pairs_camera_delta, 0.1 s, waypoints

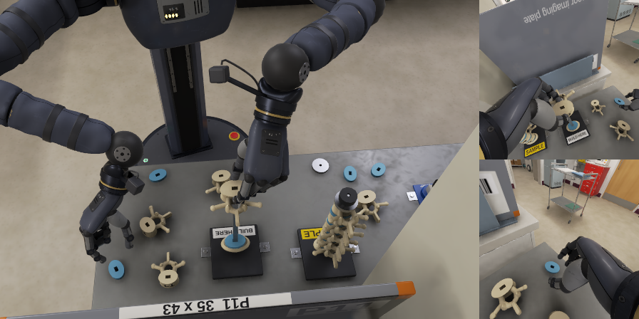R -262 191 917, 24 82 52, -85 43 -30, 28, tips 15 17 124, 15 76 125, 6 44 74, -10 40 66, -21 39 60. L -5 49 756, -36 55 75, -9 -82 56, 18, tips 15 -23 125, 15 -67 125, 7 -45 63, -10 -42 56, -22 -41 51. Base. Camera 926, 1 -57 -82

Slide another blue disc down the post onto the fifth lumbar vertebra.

R: position x=+1 y=+0 z=+0 rotation rx=+0.1 ry=-0.2 rz=-0.1 grip=-1 thumb thumb_x=+0 thumb_y=+0 thumb_z=+0 index index_x=+0 index_y=+0 index_z=+0 middle middle_x=+0 middle_y=-1 middle_z=+0 ring ring_x=-1 ring_y=+0 ring_z=-1 little little_x=+1 little_y=+0 little_z=+0 | L: position x=+0 y=+2 z=+3 rotation rx=+0.2 ry=+0.1 rz=+0.1 grip=-15 thumb thumb_x=+2 thumb_y=-18 thumb_z=-5 index index_x=+2 index_y=+17 index_z=-5 middle middle_x=+0 middle_y=+0 middle_z=+0 ring ring_x=+1 ring_y=+0 ring_z=+0 little little_x=+1 little_y=+1 little_z=+1 | base forward=+0 left=+0 turn_left=+0.0
